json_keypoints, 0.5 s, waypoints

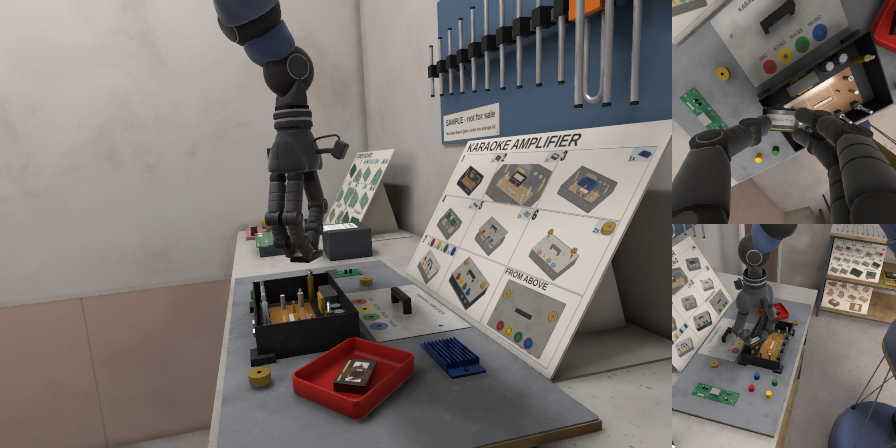R 670 0 123, 1 0 -100, -78 -63 -1, 28, tips 0 -28 177, 15 23 178, -15 23 179. Base. Camera 419 -614 252, 45 88 -16, 88 -46 -7
{"arm": {"points": [669.1, -0.1, 242.7, 688.5, 15.3, 122.8, 651.3, -14.7, 122.5], "thumb": [0.0, -27.6, 176.9], "index": [15.2, 22.9, 178.2], "middle": [-15.2, 22.7, 178.6]}, "base": [0.0, 0.0, 0.000]}

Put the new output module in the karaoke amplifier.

{"arm": {"points": [630.3, -55.1, 237.1, 636.4, -38.8, 117.2, 623.6, -69.7, 117.0], "thumb": [0.0, -6.8, 169.0], "index": [15.2, 7.9, 173.1], "middle": [-15.2, 6.7, 172.6]}, "base": [0.0, 0.1, 0.000]}
